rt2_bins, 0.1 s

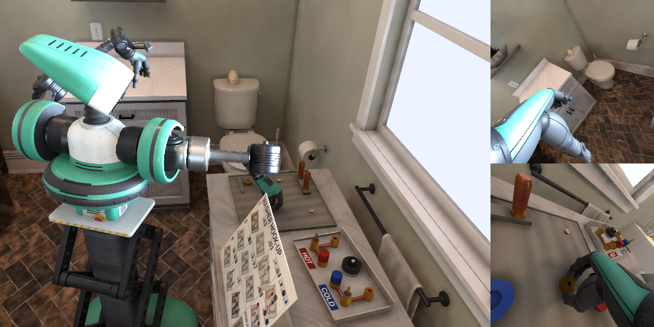R 353 -510 828, -1 0 -100, -32 -95 0, 29, tips 15 25 124, 23 69 125, 6 67 125, -10 40 63, -21 39 57. L 490 83 1237, 0 0 -100, -100 0 0, 96, tips 15 12 123, 21 -106 124, 4 -106 125, -13 -107 122, -28 -104 102. Base. Camera -918 -646 1884, 81 16 -56, 22 -97 4

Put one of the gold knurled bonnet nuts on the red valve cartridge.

0 128 128 128 128 128 128 220 128 130 128 128 127 128 128 127 128 128 128 128 128 128 128 128 128 128 128 128 128 0 128 128 128 128 128 128 128 128 128 128 128 128 128 128 128 128 128 128
